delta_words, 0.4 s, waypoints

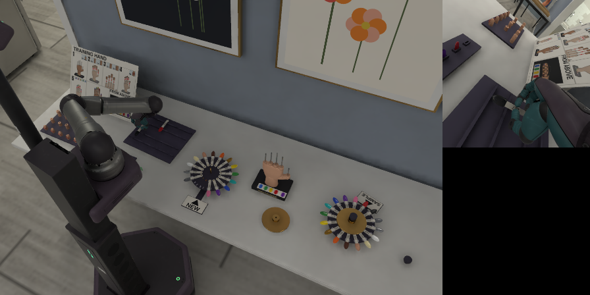R -460 1464 1328, 0 100 1, -87 0 50, 0, tips 18 35 107, 19 55 107, 7 44 63, -10 41 57, -21 40 52. Base. Camera 1501, -3 78 63, 100 4 0

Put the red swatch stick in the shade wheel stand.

R left 6 down 20 near 22 tipaway 0t500505497i500497499m500500500r500501499l500500500 B500500500
